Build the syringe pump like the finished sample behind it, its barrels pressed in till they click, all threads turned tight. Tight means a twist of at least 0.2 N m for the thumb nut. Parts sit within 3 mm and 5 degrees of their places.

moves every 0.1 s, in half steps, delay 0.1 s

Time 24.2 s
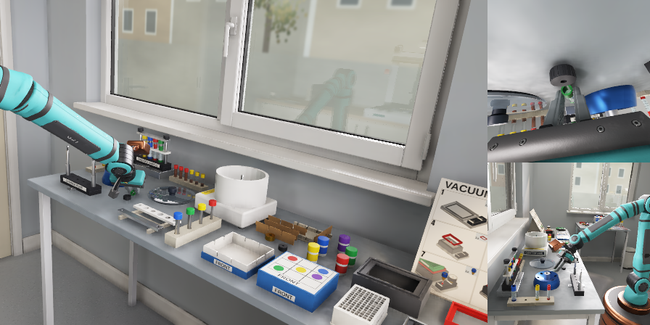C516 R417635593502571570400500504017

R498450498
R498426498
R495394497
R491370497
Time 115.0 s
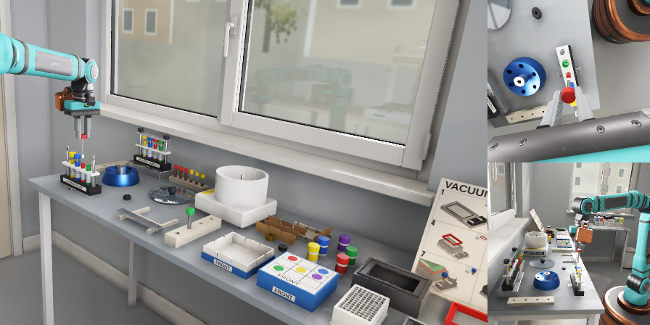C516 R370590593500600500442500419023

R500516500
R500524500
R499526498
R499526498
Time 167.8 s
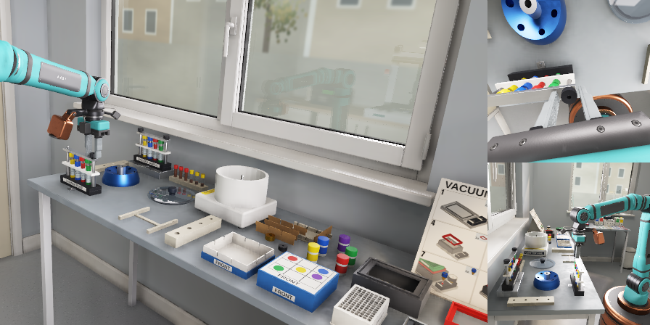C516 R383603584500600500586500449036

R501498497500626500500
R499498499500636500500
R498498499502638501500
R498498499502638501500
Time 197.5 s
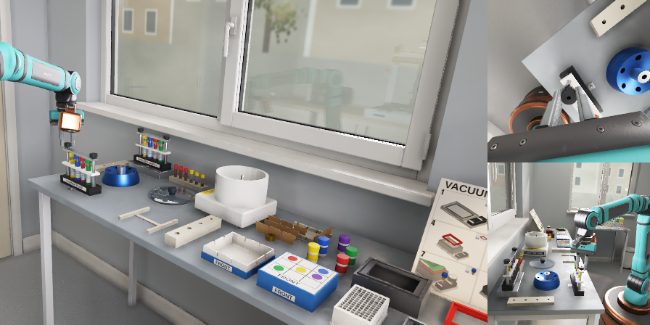C516 R349603608501600500589499546025

R503500497500398500500
R502500496500370500500
R501496496500362500500
R500496497500360500500
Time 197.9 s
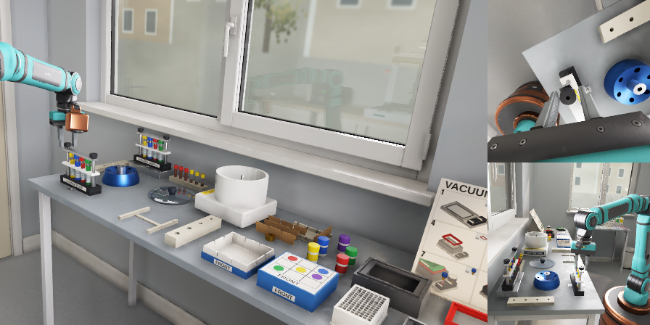C516 R350603608500600500566500575035

R501496497500360500500
R501496497500360500500
R502496498500362500500
R500496496502362500500
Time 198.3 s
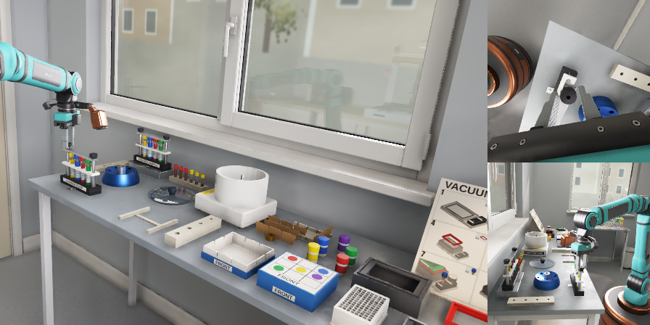C516 R350603608500600500491500600035

R501498496502362501500
R500498496502360501500
R503496497500360500500
R502496499502362499500
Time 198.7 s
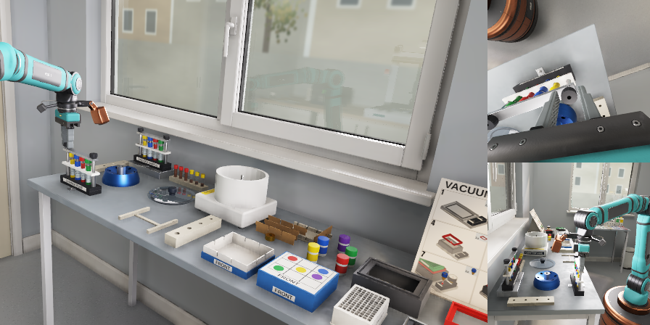C516 R350603608500600500421500562035

R501496497502362499500
R501496498500362500500
R502498496500360500500
R500498498500360500500
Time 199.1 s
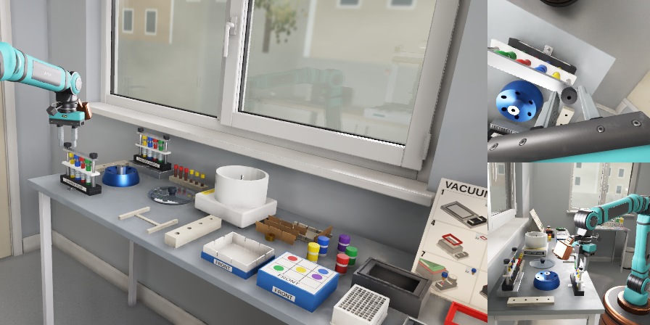C516 R350603608500600500401500486035

R501498498500362500500
R501496498500362500500
R501496499500362500500
R500496497498360501500
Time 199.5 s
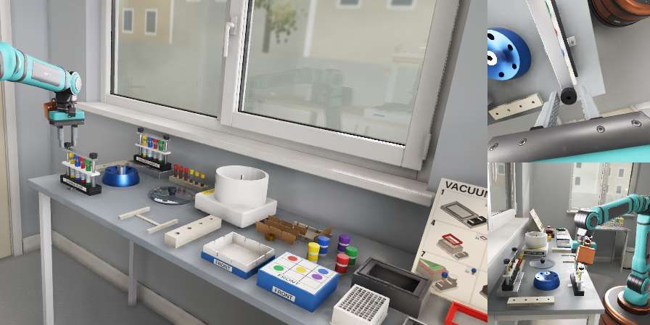C516 R350603608501600500443501418035

R501498497498360501500
R502498498498360500500
R502498498500362500500
R500498498500362500500
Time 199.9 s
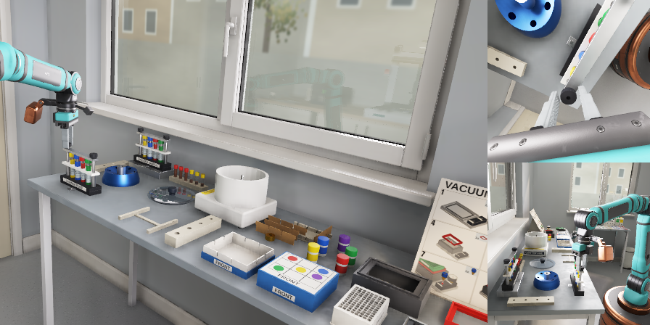C516 R350603608500600500521500402035

R501496498500362500500
R500498497500368500500
R500498497500434500500
R501498497500522500465
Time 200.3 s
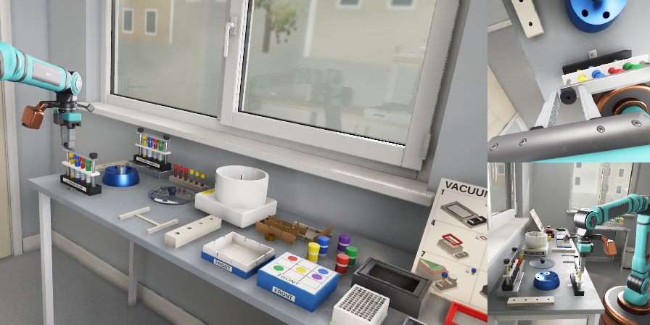C516 R350603608500600500585500447035

R501496497500594500500
R503496496500628500500
R503496498500638500500
R503496497500640500500
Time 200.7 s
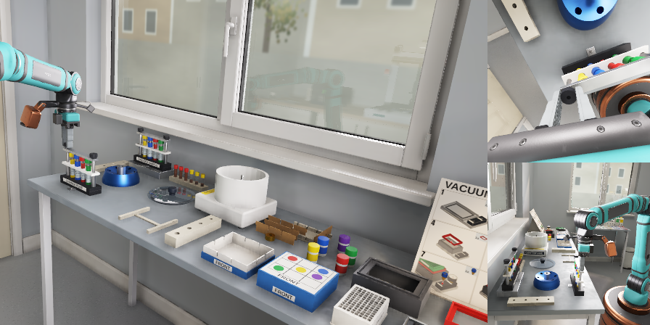C516 R349603608500600500565500424025

R502496497500640500500
R503496497500640500500
R502496496500638500500
R504496496500638500500
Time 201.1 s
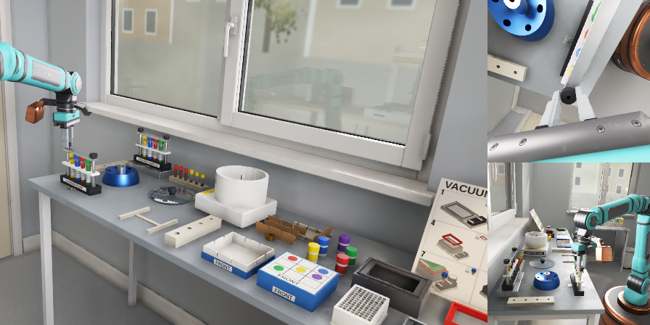C516 R349603608500600500490500401025

R503496497500640500500
R503496496500640500500
R502496496500640500500
R502496497500640500500
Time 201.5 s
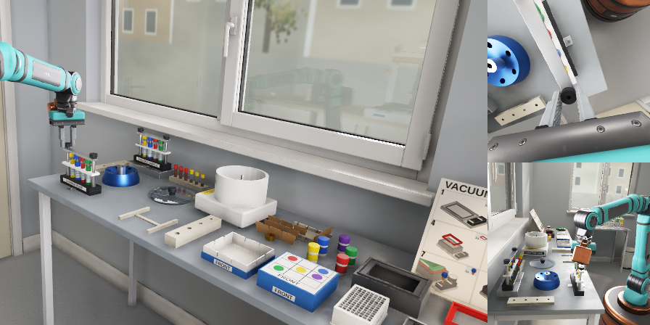C516 R349603608500600500421500439025

R502496496500640500500
R503496497500640500500
R502496496500640500500
R503496495500640500500
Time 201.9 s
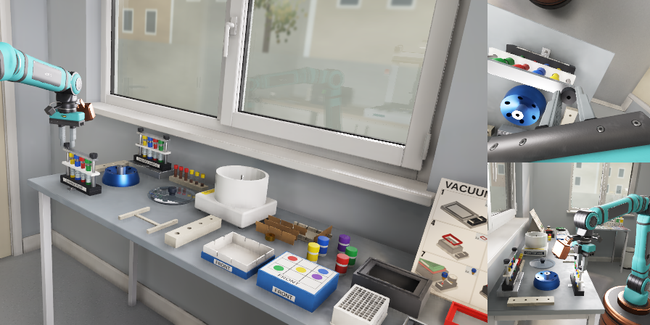C516 R350603608500600500401500516025

R503496497500640500500
R502496496500640500500
R501496496500638500500
R502496497500638500500
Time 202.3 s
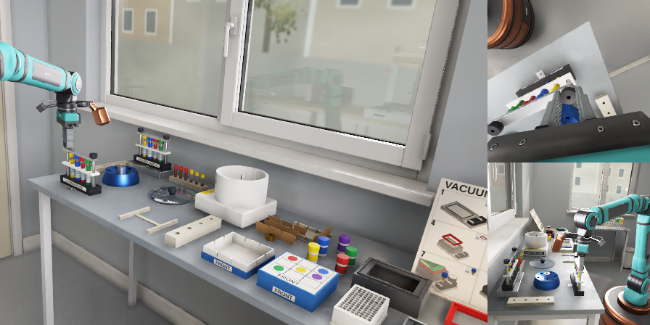C516 R350603608500600500444500583025

R502496496500640500500
R503496496500640500500
R502496496500640500500
R502496498500640500500
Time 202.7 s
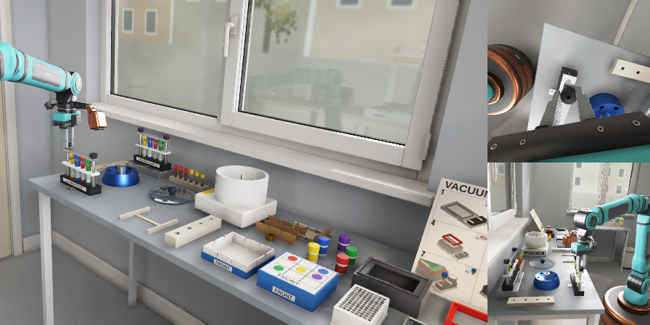C516 R350603608500600500522500598025

R503496497500640500500
R502496496500638500500
R503496497500610500500
R502496497500568500500
